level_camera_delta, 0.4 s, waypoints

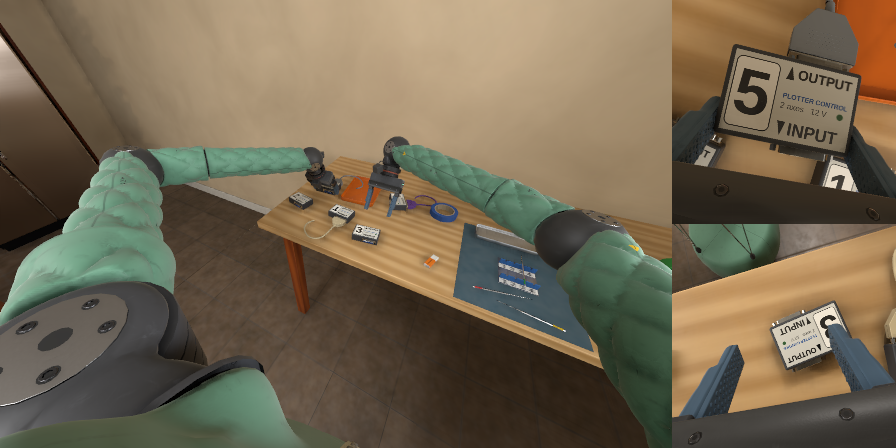R 148 473 641, -26 86 -43, -86 0 52, 75. L -45 529 876, 23 87 44, 90 -1 -44, 100. Camera 609, 0 64 77, 100 0 0

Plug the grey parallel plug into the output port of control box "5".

R501499500 L476508599501497500490
